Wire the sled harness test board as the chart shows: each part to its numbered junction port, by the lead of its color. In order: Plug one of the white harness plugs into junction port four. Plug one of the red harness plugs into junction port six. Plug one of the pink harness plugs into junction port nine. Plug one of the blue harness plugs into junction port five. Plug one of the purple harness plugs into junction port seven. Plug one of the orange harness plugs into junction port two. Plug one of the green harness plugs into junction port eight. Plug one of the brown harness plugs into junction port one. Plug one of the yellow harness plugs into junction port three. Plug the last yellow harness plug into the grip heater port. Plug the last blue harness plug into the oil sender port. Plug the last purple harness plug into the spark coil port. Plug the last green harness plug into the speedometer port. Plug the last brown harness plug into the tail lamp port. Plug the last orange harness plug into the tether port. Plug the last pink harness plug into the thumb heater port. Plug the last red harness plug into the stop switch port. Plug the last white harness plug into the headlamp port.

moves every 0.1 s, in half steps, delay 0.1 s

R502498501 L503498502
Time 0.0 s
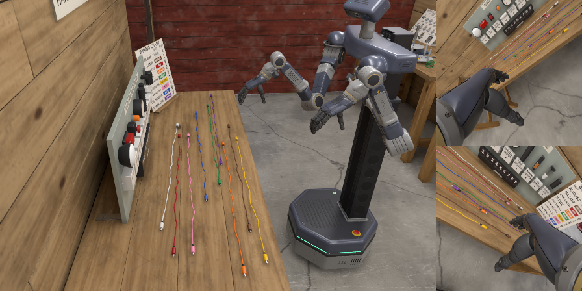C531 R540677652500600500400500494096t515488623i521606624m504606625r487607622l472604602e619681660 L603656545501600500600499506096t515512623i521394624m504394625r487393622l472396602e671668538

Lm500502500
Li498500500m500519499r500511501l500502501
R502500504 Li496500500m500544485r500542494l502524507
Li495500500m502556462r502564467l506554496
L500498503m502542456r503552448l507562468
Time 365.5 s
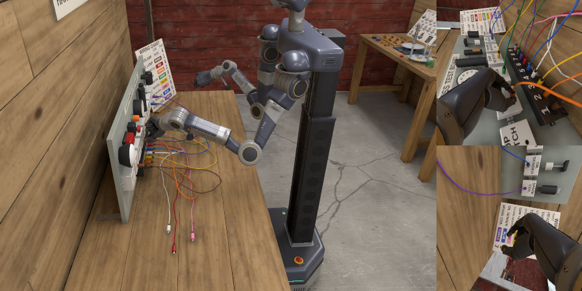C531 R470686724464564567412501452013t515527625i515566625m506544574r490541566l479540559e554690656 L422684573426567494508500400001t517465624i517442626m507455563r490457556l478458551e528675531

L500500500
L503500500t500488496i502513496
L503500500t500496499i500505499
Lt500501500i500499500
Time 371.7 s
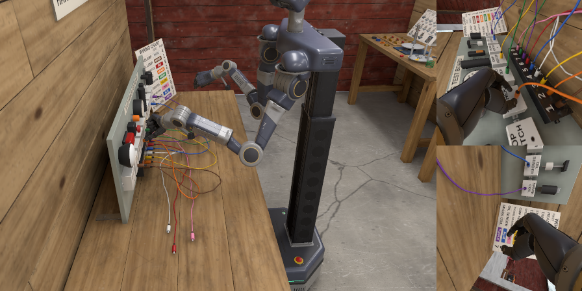C531 R470686724464564567412501452013t515527625i515566625m506544574r490541566l479540559e554690656 L423680573424564494508500400010t516471624i516435626m506456569r490460562l479460556e529675529

L503494500m500500502r500500502
Lm500500502l500500502
Lm500500502r500500502
Lm500500502r500500502l500500501
L507496500500498500500t500501500i500499500m500500502
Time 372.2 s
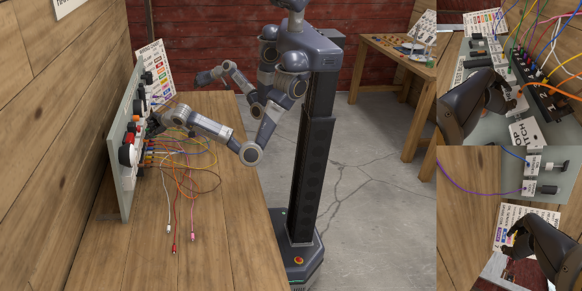C531 R470686724464564567412501452013t515527625i515566625m506544574r490541566l479540559e554690656 L423679573424564494508500400010t515471624i515435626m507457571r490460565l479461559e529675529

L533486501500490500500m500500502
L559476500500480500500m500500502
L568476480500472500500
L564484457500468500500
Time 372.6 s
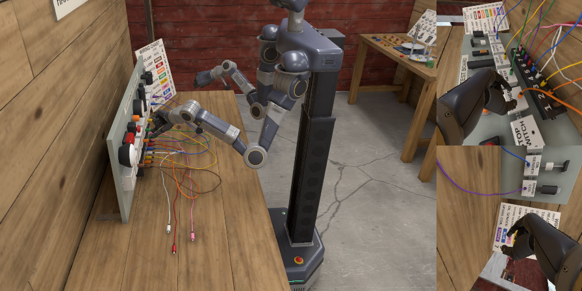C531 R470686724464564567412501452013t515527625i515566625m506544574r490541566l479540559e554690656 L434675571425564484521500402012t515472624i515434626m507457574r490460566l479461560e537680532

L554494433500466500500
L544504413500466500500
L538508404498466499500
L536510403498466499500
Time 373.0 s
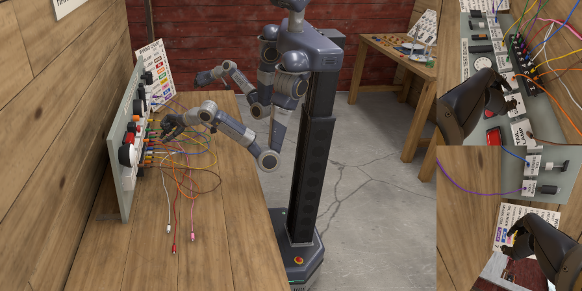C531 R470686724464564567412501452013t515527625i515566625m506544574r490541566l479540559e554690656 L444675552432564465546500411012t515472624i515434626m507457574r490460566l479461560e549686536

L538510404498468499500
L538508404500468500500
L538510404500466500500
L536512403498466499500
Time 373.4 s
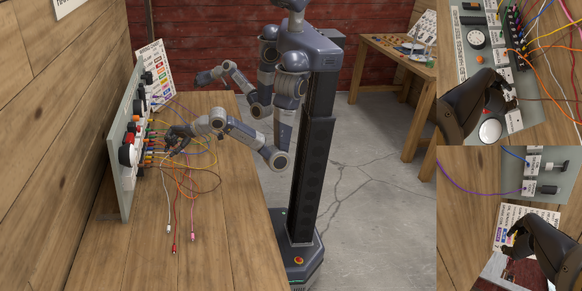C531 R470686724464564567412501452013t515527625i515566625m506544574r490541566l479540559e554690656 L452678530443564449566500425012t515472624i515434626m507457574r490460566l479461560e558688542

L535518405498466499500
L536526408500466500500
L536532410500466500500
L535534409500468500500
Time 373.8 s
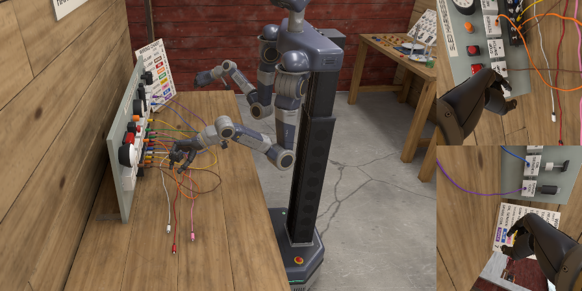C531 R470686724464564567412501452013t515527625i515566625m506544574r490541566l479540559e554690656 L460683509458565436583500445012t515472624i515434626m507457574r490460566l479461560e563689547

L535536409500468500500
L535538409498466499500
L533536408497466500500
L535534409499466502500
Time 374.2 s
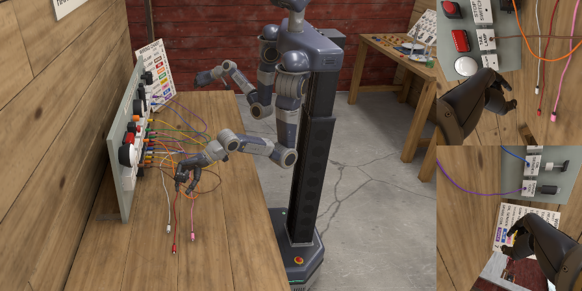C531 R470686724464564567412501452013t515527625i515566625m506544574r490541566l479540559e554690656 L468692488475564428594500467012t515472624i515434626m507457574r490460566l479461560e564690549

L534536414500466500500
L529540420500468500500
L520548441500468500500
L513556465498468499500
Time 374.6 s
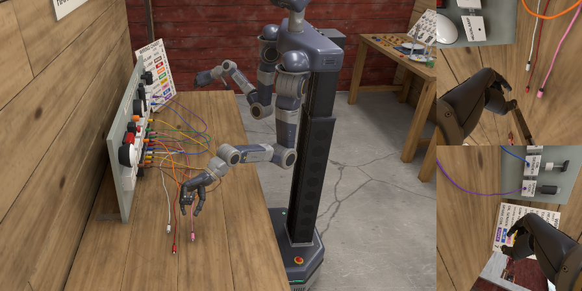C531 R470686724464564567412501452013t515527625i515566625m506544574r490541566l479540559e554690656 L475701471494565424600500492012t515472624i515434626m507457574r490460566l479461560e563690548

L505556486497472500500
L500550497499478502500
L499530502500486500500
L502510501500494500500
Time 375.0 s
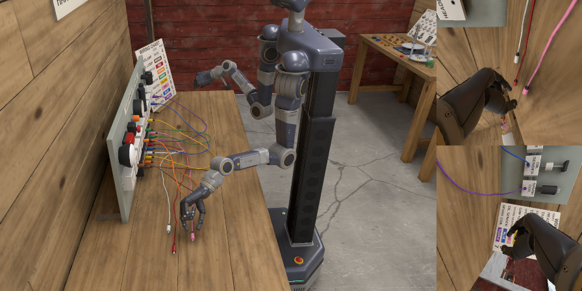C531 R470686724464564567412501452013t515527625i515566625m506544574r490541566l479540559e554690656 L475712469508564424600499509012t515472624i515434626m507457574r490460566l479461560e562690548

hold
L502500501
hold
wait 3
L500514503
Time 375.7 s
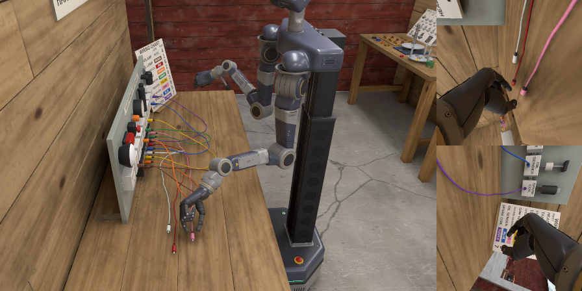C531 R470686724464564567412501452013t515527625i515566625m506544574r490541566l479540559e554690656 L475712469508564424600500510012t515472624i515434626m507457574r490460566l479461560e562690548

L501528506500502500500
L502532504
L502526501
L502520501
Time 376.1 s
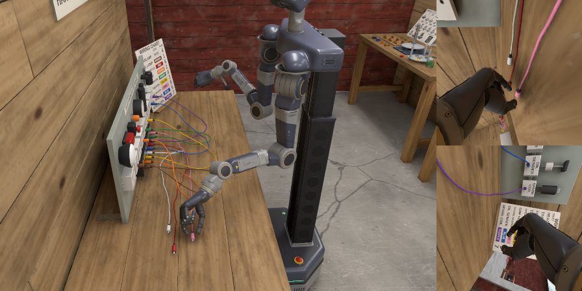C531 R470686724464564567412501452013t515527625i515566625m506544574r490541566l479540559e554690656 L475718469507564424600499509012t515472624i515434626m507457574r490460566l479461560e563690549

L502514501
L502508501
hold
hold
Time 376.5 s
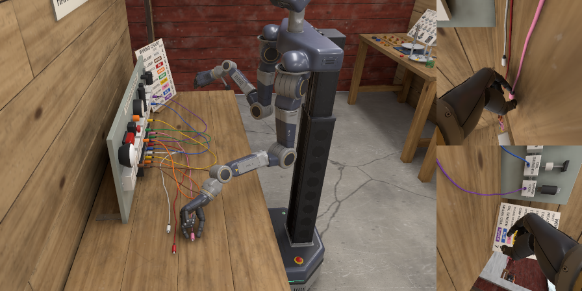C531 R470686724464564567412501452013t515527625i515566625m506544574r490541566l479540559e554690656 L475721470507564424600499509012t515472624i515434626m507457574r490460566l479461560e563690550

Lt500497500i500505500
Lt500496500i500506500
hold
Lt500496501i501507500
Li501507500
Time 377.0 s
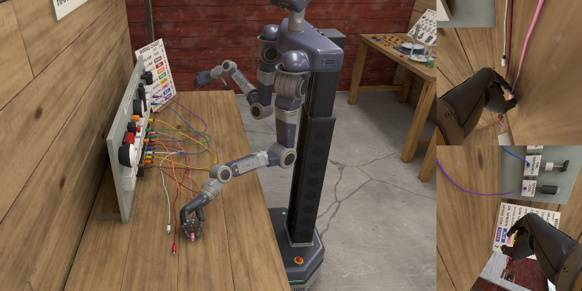C531 R470686724464564567412501452013t515527625i515566625m506544574r490541566l479540559e554690656 L475721470507564424600500509006t515469624i515438626m507457574r490460566l479461560e563690550

Lt500496500i501507499
Lt500498499i501504499
Lt501491497i502509497m500500499r500500499l500500499
Lt501487495i502513495m500500497r500500497l500500497
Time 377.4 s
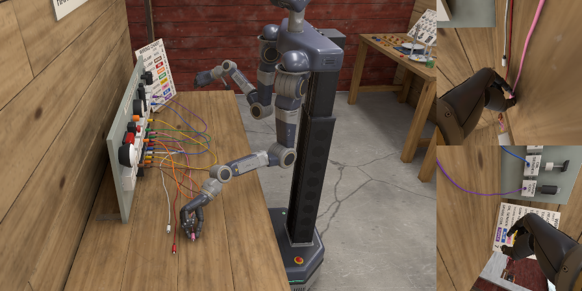C531 R470686724464564567412501452013t515527625i515566625m506544574r490541566l479540559e554690656 L475721470507564424600500509003t515468625i516442626m507457574r490460566l479461560e563690550

L503500500t501485495i502515494l501500497
Lt501485495i503517494m500500497r500500497
Lt501490497i502511496m500500497r500500497l501499498
Lt501493498i502509497m500500497l501500498
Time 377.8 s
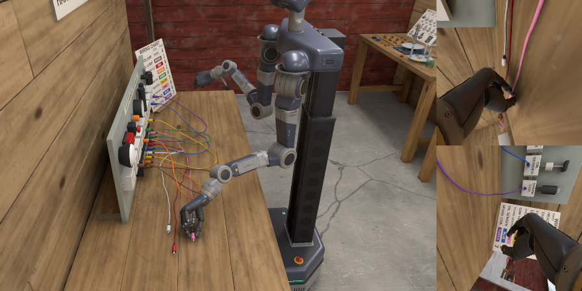C531 R470686724464564567412501452013t515527625i515566625m506544574r490541566l479540559e554690656 L475721470507564424600500509001t515466624i516443626m507457571r490460562l479461557e563690550

Lt501492498i501510497m500500497r500500497l500500498
Li501509497m500500497r500500497l500500498
Lt501490498i502511497m500500497l500500498
Lt501491498i502510497m500500497r500499498l500499498
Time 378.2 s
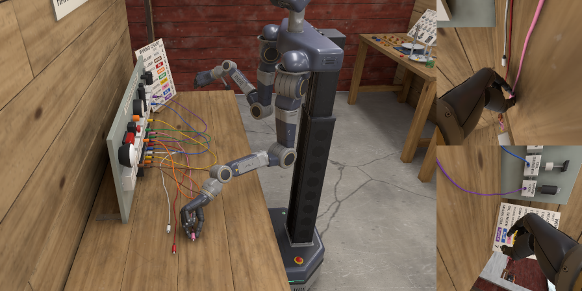C531 R470686724464564567412501452013t515527625i515566625m506544574r490541566l479540559e554690656 L475721470507564424600500509002t515467624i516443626m507456567r490460559l479460554e563690550

L503498500500502500500t501492498i501509497m500499498
L503484500t501490497i501510496m500499498
L501464498500504500500t501492498i501509497r499499499l500499499
L501436498499510502500
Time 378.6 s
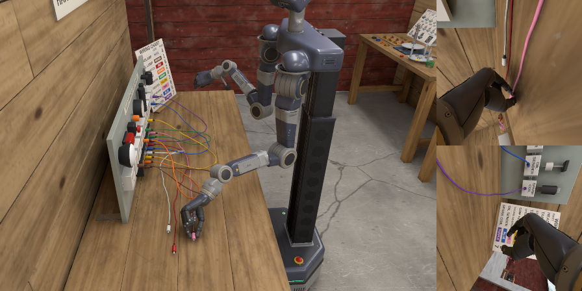C531 R470686724464564567412501452013t515527625i515566625m506544574r490541566l479540559e554690656 L475718470506564424600499508002t515467625i516443626m507455564r491459557l479459552e563690550

L504416501500516500500r499498499e500498486
L504404501500518500500
L502402504500520500500t501489497i502510497
L499412519500522500500t501488496i502512496
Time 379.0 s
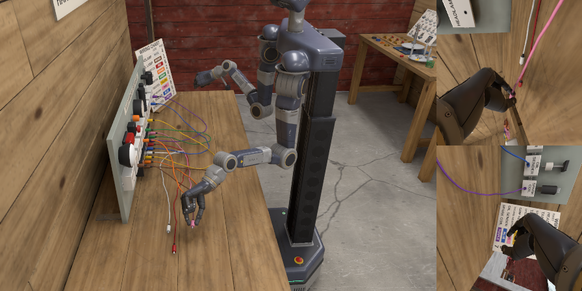C531 R470686724464564567412501452013t515527625i515566625m506544574r490541566l479540559e554690656 L475700470497564423600500496003t515467625i516443626m507455564r490457556l478459552e563689546

L496424534500522500500t501486495i502513495
L489446558500522500500t501485495i502515494m500500499
L484464579500520500500t501484495i503517494
L480476594500520500500t501485495i502515494
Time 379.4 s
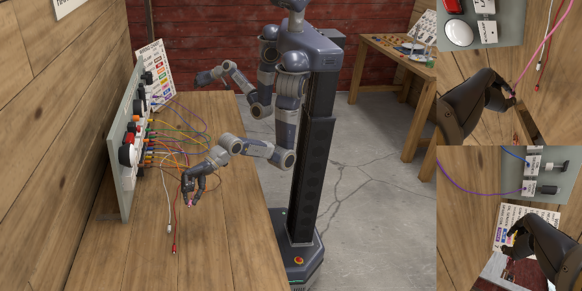C531 R470686724464564567412501452013t515527625i515566625m506544574r490541566l479540559e554690656 L473686480484564425598500479002t515466624i516443626m507455563r490457556l478459552e562689546

L480482598500522500500t501487496i502513495r500499499l500499499
L480484598501522498500t501492498i501508497
L480482598503520500500
L478482597502520501500m500500501r500500501l501501501
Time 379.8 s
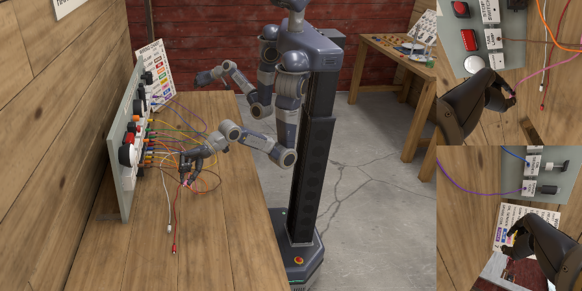C531 R470686724464564567412501452013t515527625i515566625m506544574r490541566l479540559e554690656 L467681502472564429593499463002t515467624i516443626m507455563r490457556l478458551e564690549

L478482597500522500500r500501501
L478482597500522500500
L480482598500522500500
L480482598502522501500
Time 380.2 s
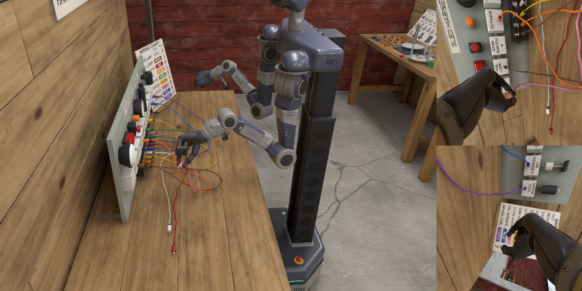C531 R470686724464564567412501452013t515527625i515566625m506544574r490541566l479540559e554690656 L462678524461564434586499448003t515467625i516443626m507455564r490457557l478459552e562689548

L478482597502522501500e474496474
L478482597500522500500
L479484595500520500500t501490497
L478488597502522501500t501491498
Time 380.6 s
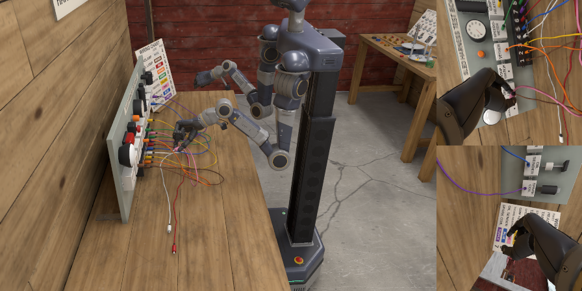C531 R470686724464564567412501452013t515527625i515566625m506544574r490541566l479540559e554690656 L457674546450564441576499435003t515467625i516443626m507455564r490458557l479459552e555688543

L478490597502522501500
L480496598500522500500
L480500598500522500500
L478502597502522501500t501490497
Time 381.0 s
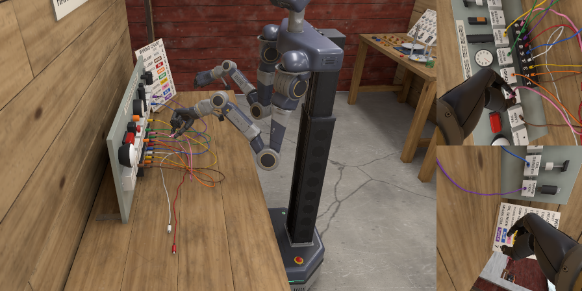C531 R470686724464564567412501452013t515527625i515566625m506544574r490541566l479540559e554690656 L451673568442564450564499424003t515467625i516443626m507455564r490458557l478459552e545686541

L477500599502522501500t501491497i501508498
L477500599500522500500t501490497
L478500597500522500500t502489497i502511497
L480502598502522501500t502488496i502513495m500500499r500499499
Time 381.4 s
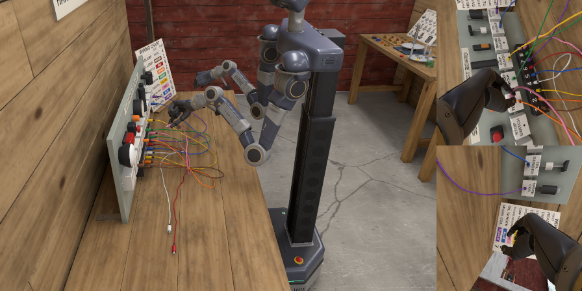C531 R470686724464564567412501452013t515527625i515566625m506544574r490541566l479540559e554690656 L445673591434564460551499414002t515466624i516442626m507455564r490458557l479459552e532681543

L480502598502522501500t502486495i502514494l500499499
L478500597502522501500t502484495i502515494
L479500595502522501500t503482494i503516494e446466521
L479502595503522500500e448464525
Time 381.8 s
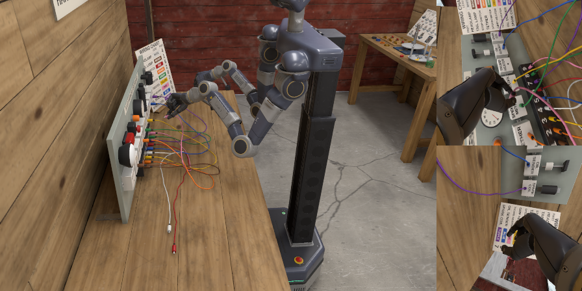C531 R470686724464564567412501452013t515527625i515566625m506544574r490541566l479540559e554690656 L440674613429564472537499407002t515467624i516444625m507455563r490457556l478458551e521675548

L478502594502524501500e454464534
L474502589502524501500
L468504580500522500500
L459508559502520501500
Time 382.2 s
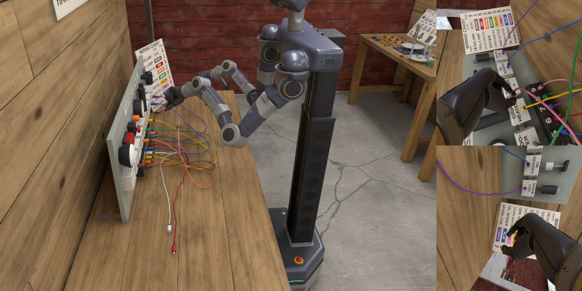C531 R470686724464564567412501452013t515527625i515566625m506544574r490541566l479540559e554690656 L434675634425564484520499402002t515466624i517443626m507455563r490457556l478458551e511666556

L452514537502518501500
L456514518502514501500
L465510507502508501500
L479506502
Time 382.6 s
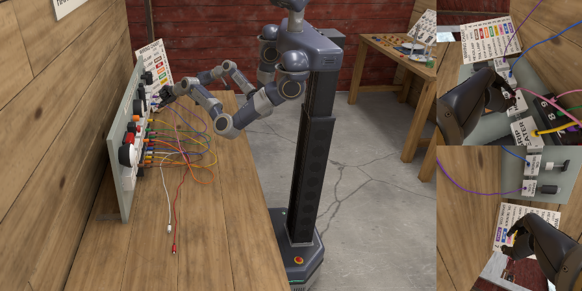C531 R470686724464564567412501452013t515527625i515566625m506544574r490541566l479540559e554690656 L424678643424564492509499400002t515466624i517443626m507455563r490457556l478458551e506661559

L493502500502502501500t503484495i502515495
L500498497t502489497i501510497
Lt502491498i501507498
hold
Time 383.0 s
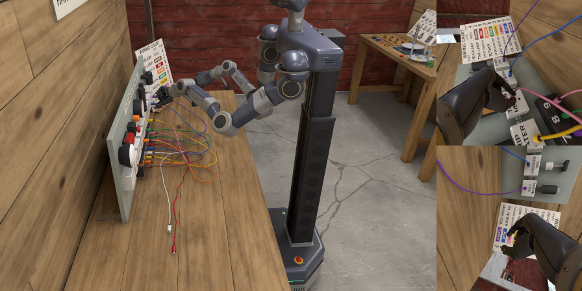C531 R470686724464564567412501452013t515527625i515566625m506544574r490541566l479540559e554690656 L422678644424564494508500400002t516467624i516443626m507455563r490457556l478458551e506660560

Lm500500501l500501501
Li500508497r500501501
hold
hold
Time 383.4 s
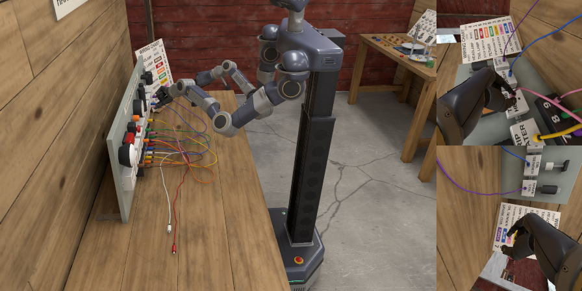C531 R470686724464564567412501452013t515527625i515566625m506544574r490541566l479540559e554690656 L422678643423564494508500400002t516467625i516443626m507455564r490457557l478459552e506660560

hold
hold
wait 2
L498510499501498496500
L496520499501496491500
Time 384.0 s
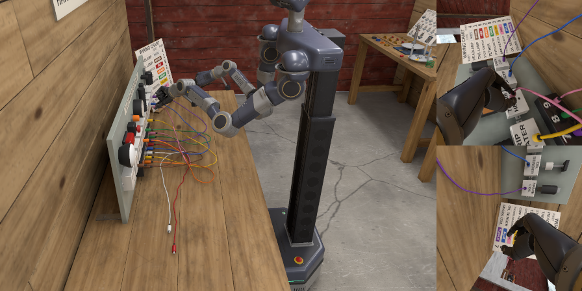C531 R470686724464564567412501452013t515527625i515566625m506544574r490541566l479540559e554690656 L422679643424564494508500400002t516467625i516443626m507455564r490458557l478459552e506660560

L494522498501496491500
L496520499500496493500
L494514498
L494506498
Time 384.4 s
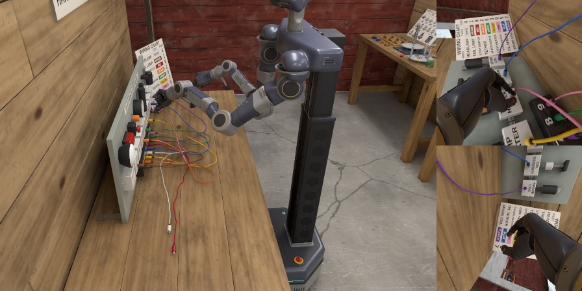C531 R470686724464564567412501452013t515527625i515566625m506544574r490541566l479540559e554690656 L420684643428569492511499401002t516467625i516443626m507455564r490458557l478459552e505659562

L495500497
L497498498
L497498498
L498498499
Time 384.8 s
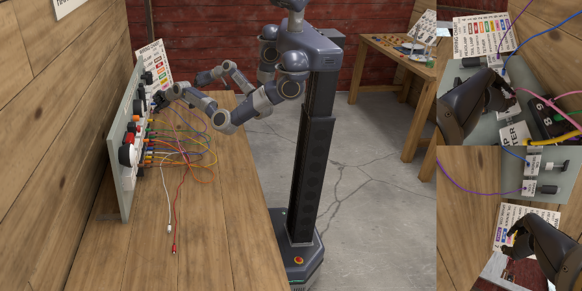C531 R470686724464564567412501452013t515527625i515566625m506544574r490541566l479540559e554690656 L419685643428569492511499401002t516467625i516443626m507455564r490458557l478459552e505658562

L497496498
L495496497
L495496494t500490497l501500500
L493498493t500488496i502510497r500499499
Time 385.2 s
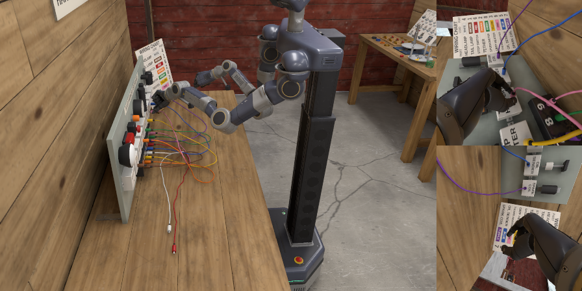C531 R470686724464564567412501452013t515527625i515566625m506544574r490541566l479540559e554690656 L418684643428569492511499401002t517467625i516443626m507455564r490458557l478459552e504658563

L492498494t500487495i502512496m500500499
Lt500485495i502513495l500499499
L495500494t500484494i502515494
Lt500483494i503516494
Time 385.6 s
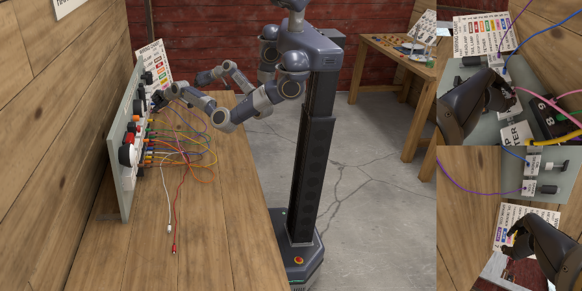C531 R470686724464564567412501452013t515527625i515566625m506544574r490541566l479540559e554690656 L417684643428569492511500401002t517466624i516443626m507455563r490457556l478458551e504657563

hold
hold
L495502494
L495504494
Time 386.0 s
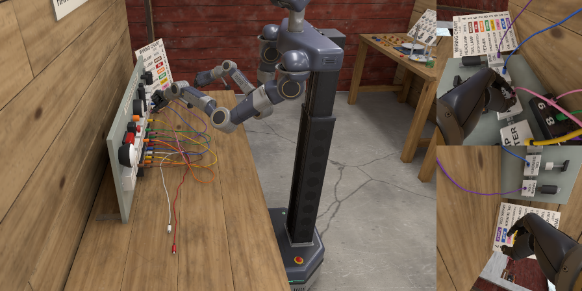C531 R470686724464564567412501452013t515527625i515566625m506544574r490541566l479540559e554690656 L417684643428569492511500401001t517466624i517443626m507455563r490457556l478458551e504657563

R501498498
L493502493
hold
L493500493
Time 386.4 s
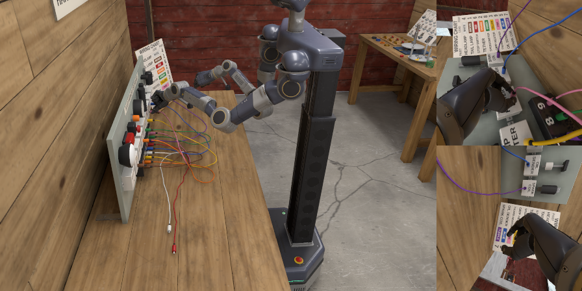C531 R470686724464564567412501452013t515527625i515566625m506544574r490541566l479540559e554690656 L417685643428569492511500401001t517466624i517443626m507455563r490457556l478458551e504657563

hold
hold
L498500496
L501498498t500487496i501513495
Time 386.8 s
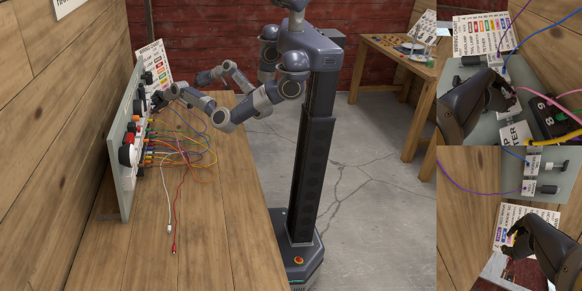C531 R470686724464564567412501452013t515527625i515566625m506544574r490541566l479540559e554690656 L417684643428569492511500401001t517466624i517443626m507455563r490457556l478458551e504657563

Lt500496499i500504499
Lt500501500i500499500
Lt500502500i500498500
Lt500503500i500497500
